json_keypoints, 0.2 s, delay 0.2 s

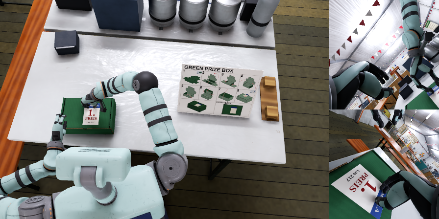R 534 21 867, 1 0 -100, 41 91 0, 18, tips 12 24 104, 17 55 105, 4 55 105. L 452 133 974, 77 -27 -57, -56 13 -82, 19, tips 13 -23 104, 18 -55 105, 3 -55 105. Base. Camera -107 -122 2111, 38 -14 -91, -32 -95 2
{"right": {"points": [533.4, 20.6, 986.7, 526.2, 3.1, 866.6, 541.9, 38.2, 866.7], "thumb": [12.2, 23.9, 103.8], "index": [17.4, 55.0, 104.9], "middle": [3.7, 54.7, 104.7]}, "left": {"points": [358.7, 165.2, 1042.7, 440.6, 135.9, 957.8, 462.6, 130.7, 989.9], "thumb": [12.7, -23.3, 104.2], "index": [18.0, -55.1, 105.3], "middle": [3.3, -55.3, 104.7]}, "base": [0.0, 0.0, 0.000]}

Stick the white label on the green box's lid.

{"right": {"points": [485.3, 37.2, 1006.3, 477.0, 18.7, 886.3, 493.3, 55.1, 886.2], "thumb": [12.9, 22.8, 104.3], "index": [17.6, 55.2, 105.2], "middle": [3.8, 55.2, 105.1]}, "left": {"points": [362.3, 167.3, 1042.6, 444.3, 138.3, 957.7, 466.3, 133.1, 989.9], "thumb": [13.1, -23.6, 103.7], "index": [18.0, -54.9, 105.3]}, "base": [0.1, 0.1, 0.000]}
